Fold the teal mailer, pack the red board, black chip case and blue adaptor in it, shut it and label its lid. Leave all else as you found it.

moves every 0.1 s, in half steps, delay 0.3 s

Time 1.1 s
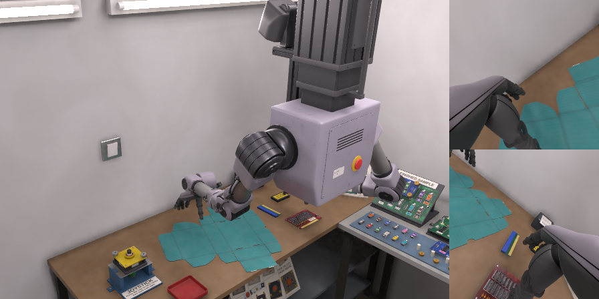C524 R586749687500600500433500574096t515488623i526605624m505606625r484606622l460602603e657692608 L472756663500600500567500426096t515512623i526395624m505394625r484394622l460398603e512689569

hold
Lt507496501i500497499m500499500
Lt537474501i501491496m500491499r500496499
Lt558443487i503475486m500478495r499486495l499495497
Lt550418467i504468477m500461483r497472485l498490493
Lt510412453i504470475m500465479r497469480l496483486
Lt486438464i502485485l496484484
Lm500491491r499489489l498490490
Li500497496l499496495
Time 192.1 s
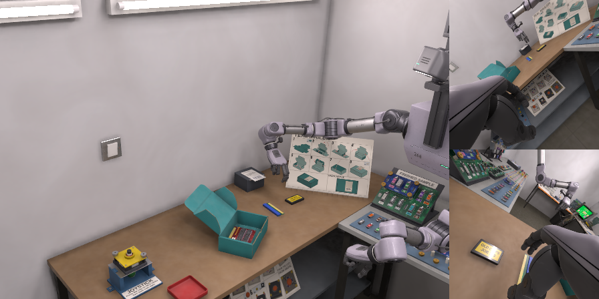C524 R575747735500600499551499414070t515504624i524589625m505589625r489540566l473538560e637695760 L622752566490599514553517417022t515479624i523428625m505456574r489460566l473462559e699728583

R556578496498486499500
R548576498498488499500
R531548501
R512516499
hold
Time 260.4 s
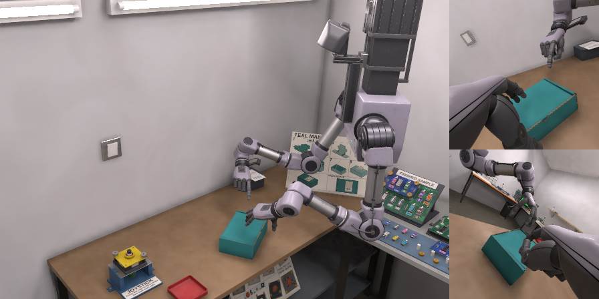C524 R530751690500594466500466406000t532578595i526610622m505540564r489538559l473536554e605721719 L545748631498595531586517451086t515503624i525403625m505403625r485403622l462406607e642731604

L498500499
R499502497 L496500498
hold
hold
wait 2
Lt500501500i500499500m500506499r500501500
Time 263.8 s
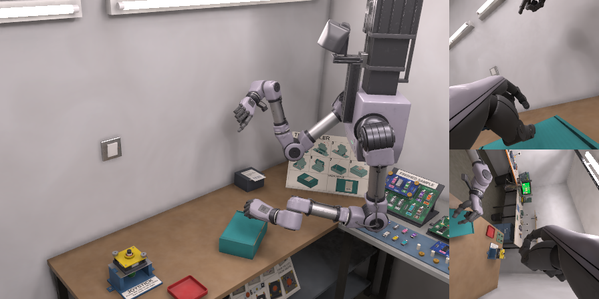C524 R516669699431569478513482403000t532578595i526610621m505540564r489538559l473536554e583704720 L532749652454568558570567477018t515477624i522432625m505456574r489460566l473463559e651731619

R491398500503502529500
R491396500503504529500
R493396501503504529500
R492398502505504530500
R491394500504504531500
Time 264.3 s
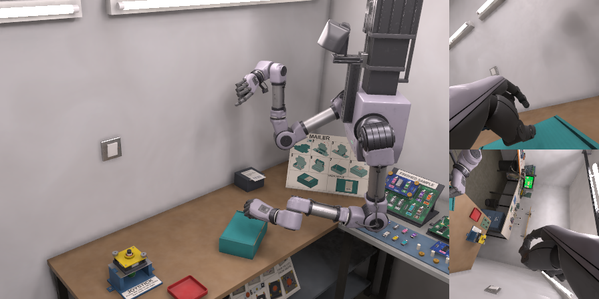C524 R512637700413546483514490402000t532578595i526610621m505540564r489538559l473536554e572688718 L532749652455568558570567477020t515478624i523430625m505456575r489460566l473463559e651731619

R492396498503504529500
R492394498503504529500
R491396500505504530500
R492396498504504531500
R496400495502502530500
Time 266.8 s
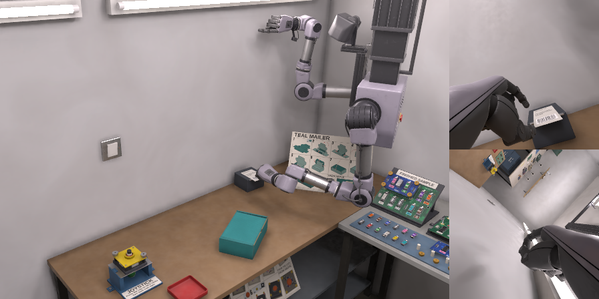C524 R549575792404493528472505404000t532578595i526610621m505540564r489538559l473536554e605653787 L555749740479568570557567452020t515478624i523430625m505456575r489460566l473463559e653731665

hold
hold
hold
L505522507509498505500
L510546515518496509500
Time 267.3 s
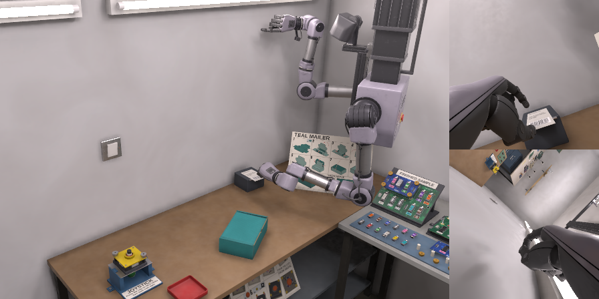C524 R551575795405493529470505405000t532578595i526610621m505540564r489538559l473536554e607653789 L556749742480568571556567451020t515478624i523430625m505456575r489460566l473463559e653731666

L512556516519496510500
L509552514518496509500
L503530506511496506500
hold
L500500500
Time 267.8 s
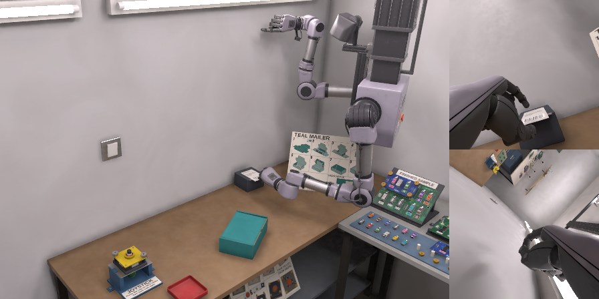C524 R552576795405493529470505405000t532578595i526610621m505540564r489538559l473536554e607652789 L558756745475559577553574460020t515478624i523430625m505456575r489460566l473463559e652731663

hold
hold
L500500500
L494500506
L486500518
L479500527
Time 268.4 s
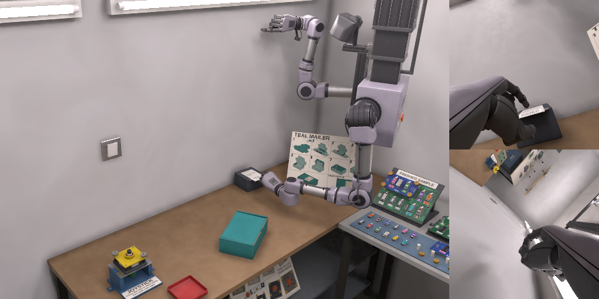C524 R552575795405493529470505405000t532578595i526610621m505540564r489538559l473536554e607652789 L558760746472555579552578464020t515478624i523430625m505456575r489460566l473463559e650731661

L477502531
L481502526
L484500521
L487500516
L487500516
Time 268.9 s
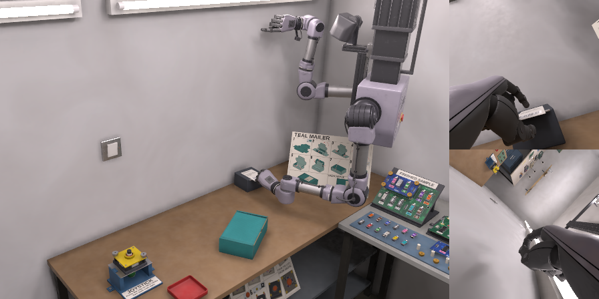C524 R552575795405493529470505405000t532578595i526610621m505540564r489538559l473536554e607653789 L554760752472555579552578464020t515478624i523430625m505456575r489460566l473463559e647731666

L492500511
hold
hold
hold
hold
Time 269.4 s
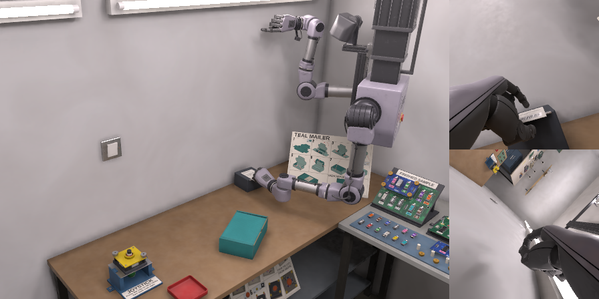C524 R552575795405493529470505405000t532578595i526610621m505540564r489538559l473536554e607653789 L551760756472555579552578464020t515478624i523430625m505456575r489460566l473463559e643731670

hold
L498500499
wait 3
Lt500498500i500501500
Lt500495500i500504500
Lt500495500
Lt500495500i500504500
Lt500496500i500504500
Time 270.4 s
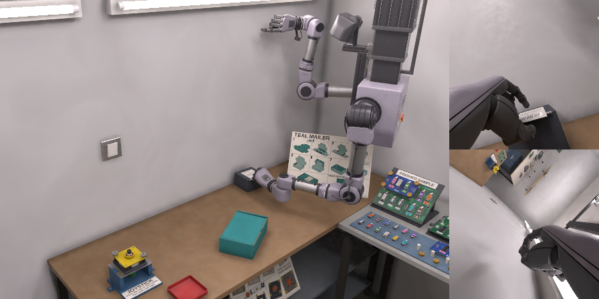C524 R552575795405493529470505405000t532578595i526610621m505540564r489538559l473536554e607653789 L550760756472555579552578464020t515478624i523430625m505456575r489460566l473463559e643731670

Lt500496500i500504500
Lt500496500i500504500
Lt500496500i500504500
Lt500496500i500504500
Lt500496500i500505500
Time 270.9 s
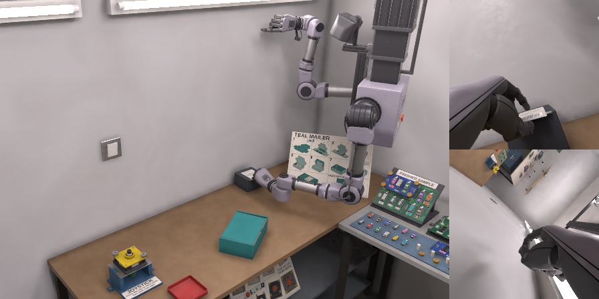C524 R552575795405493529470505405000t532578595i526610621m505540564r489538559l473536554e607653789 L550760756472555579552578464009t515470624i522436625m505456575r489460566l473463559e643731670

Lt500496500i500505500
Lt500496500i500505500
Lt500496500i500505500
Lt500496500i500505500
Lt500495500i500505500
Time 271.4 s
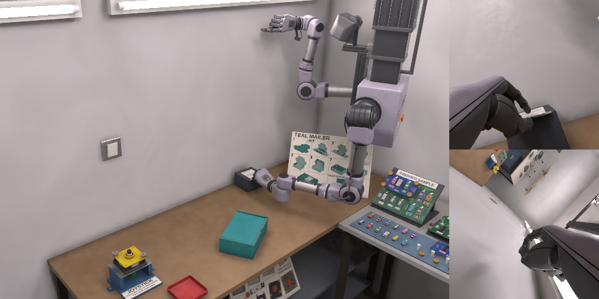C524 R552575795405493529470505405000t532578595i526610621m505540564r489538559l473536554e607653789 L550760756472555579552578464000t515464624i521443626m505456575r489460566l473463559e643731670

Lt500499499i500503499
Lt500495498i499507497m500500498r500500498l500500499
Lt501490496i499510495m500500497r500500497l500500497
Lt501486495i499509495m500500497r500500497
Lt502486495m500500497r500500497l500500497
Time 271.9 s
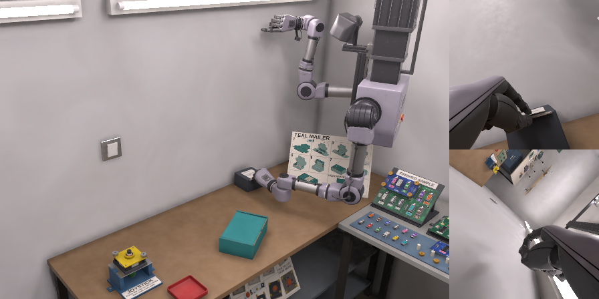C524 R552575795405493529470505405000t532578595i526610621m505540564r489538559l473536554e607653789 L551760756472555579552578464000t515461625i521448626m505456575r489460566l473463559e643731670

Lt502488496m500500497r500500497l500500498
L501500498i499511495m500500497r500500497l500500498
L502492496t501491497m500500497r500500497l500500498
L504484493t501492497m500500497r500499497l500499498
L507478490t501494498i499509496m500500497l500499498
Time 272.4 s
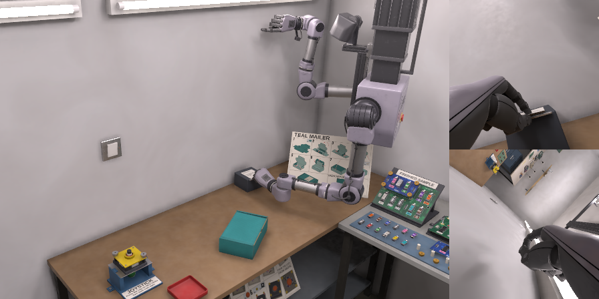C524 R552575795405493529470505405000t532578595i526610621m505540564r489538559l473536554e607653789 L550760756472555579552578464000t515459624i521448625m505456571r489460563l473463556e643731670

L508478489t502497499i500505498m500500497r500499498
L510476490t502498500i500503499m500499498r500499499l500499499
L511472488m500499500r500499500l500499500
L514472482m500500501r500500501l500499501
L518472478m500500502l500500501
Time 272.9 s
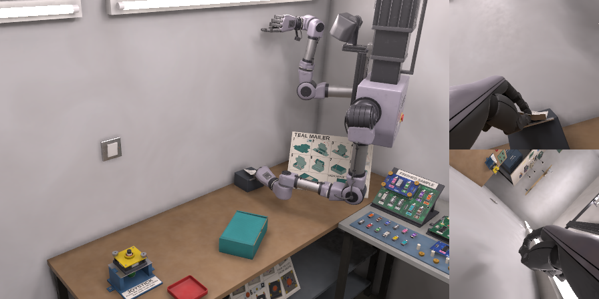C524 R552575795405493529470505405000t532578595i526610621m505540564r489538559l473536554e607653789 L552756754472555579552577464000t514458623i521449625m505456565r488459558l473462553e646731670

L520472475
L523470474
L529468466
L533468459
L536466453
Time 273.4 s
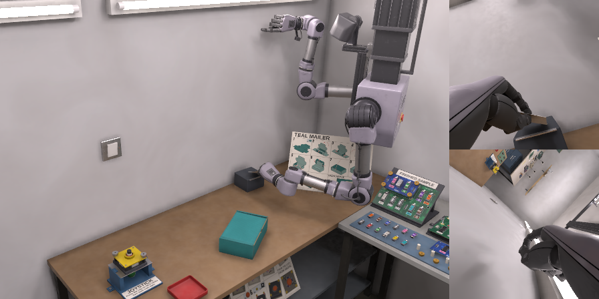C524 R552575795405493529470505405000t532578595i526610621m505540564r489538559l473536554e607652789 L556748749472555579552577464000t514459624i521449625m505456566r488458558l473461553e653731667

L535468455t502496498i499505498r500500501
L523480474t502495498i499506497m500500499r500499500
Lt502496499i499505498l500500499
Lt502497499i500503499r500500499
hold
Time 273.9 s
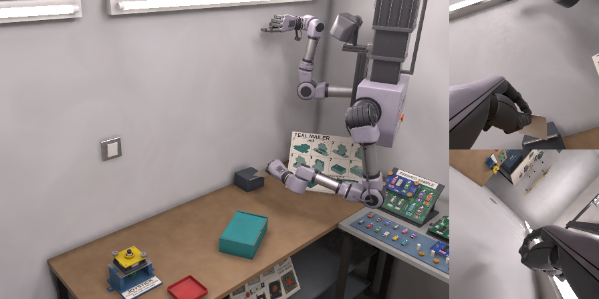C524 R552576795405493529470505405000t532578595i526610621m505540564r489538559l473536554e607652789 L565739737472555579552577464000t514459624i521449625m505456567r488458559l473461553e663728657

R500508500498500499500 L495498504m500500501r500501501l500500501
R502544501491502491500 L472484528505502496500i500504498
R504582502484506483500 L443472556507506490500
R501596503482506479500 L427478570508508489500
R501602503480506478500 L422492574509510487500
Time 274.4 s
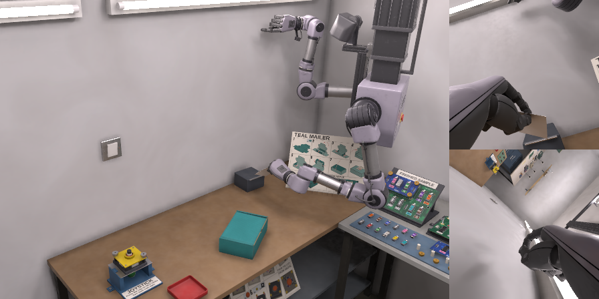C524 R552576795405493529470504405000t532578595i526610621m505540564r489538559l473536554e607653789 L566738737472555579552578464000t515459624i521449625m505456566r488458558l473461553e664728656

R504602502480506478500 L421502576509508487500t502496499i499506498
R504600502480506478500 L427506570508508489500t502494499i499507498m500500498r500499499l500500499
R503602504481506476500 L456504545t502493498i499508497r500499498l500499498
R501602503481506476500 L485502515501500498500t503492497i499509496m500500497
R504602502481506476500 Lt503491497r500499498
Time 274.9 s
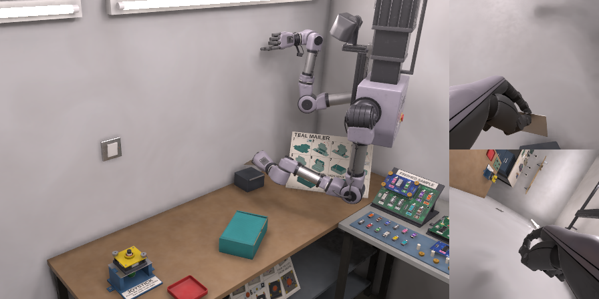C524 R553602795407515534465494407000t532578595i526610621m505540564r489538559l473536554e609670782 L547734755484551585558574466000t515459623i521449625m505456567r488459559l473461554e642731673

R503600504480506478500 L501502498i499509496
R501602503480506478500 Lt503491497l500500499
R503602504480508478500 Lr500500499
R503602504481508476500
R502602505481506476500
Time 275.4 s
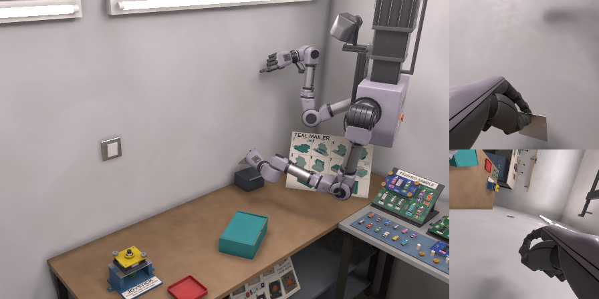C524 R553631796415540534457485411000t532578595i526610621m505540564r489538559l473536554e614686775 L542735761488549586559573467000t515458624i521449625m505456563r488457557l472460552e634731678

R502602505480506478500
R502592505481506481500
R501560503489504487500
R500518500
hold
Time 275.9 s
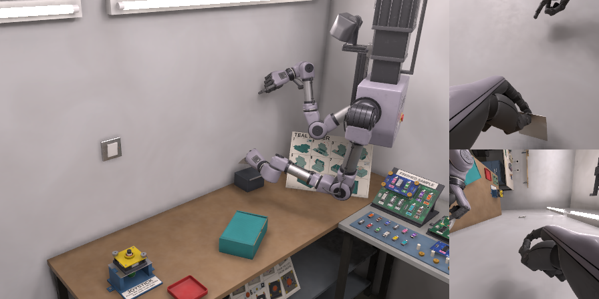C524 R555660797428563529448478418000t532578595i526610621m505540564r489538559l473536554e623700771 L542735761488549586559573467000t515458624i521449625m505456563r488457556l472460551e634731677

hold
R500500500 B500500501
B500500506
B500500515
B500499525
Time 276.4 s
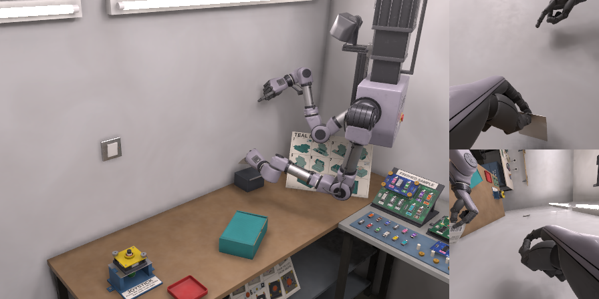C524 R555668798432568527445477420000t532578595i526610621m505540564r489538559l473536554e626704770 L542735761487549586559573467000t515458624i521449625m505456563r488457556l472460551e634731677

B500497536
B500497546
B500497554
B500496561
B500495568
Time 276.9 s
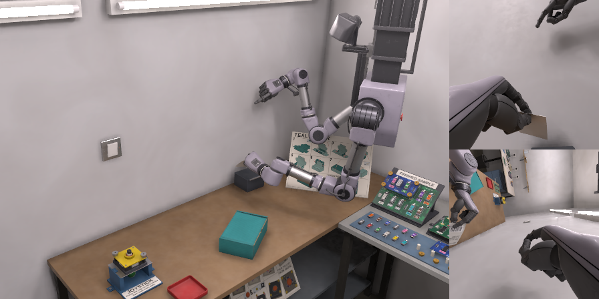C524 R548668787430568521453477415000t532578595i526610621m505540564r489538559l473536554e622704767 L538735749480549585562573472000t515458624i521449625m505456563r488457556l472460551e637731675

B500495572
B500495576
B501495578
B501495578
B500496575
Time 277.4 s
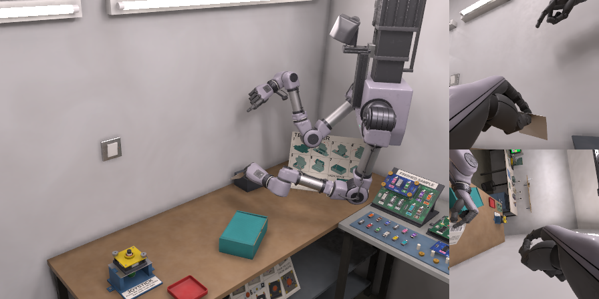C524 R533668755427568502476477406000t532578595i526610621m505540564r489538559l473536554e611704755 L533735716459549577567573489000t515458624i521449625m505456563r488457556l472460551e648731670

B500496573
B500496570
B500495566
B500496559
B500497551
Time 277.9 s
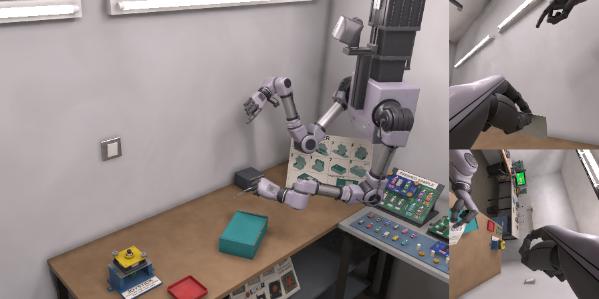C524 R527668715429568481504477403000t532578595i526610621m505540564r489538559l473536554e602704737 L539735678439549562567573508000t515458624i521449625m505456563r488457556l472460551e661731666

B500498541
B500498530
B500498520
B500499510
hold
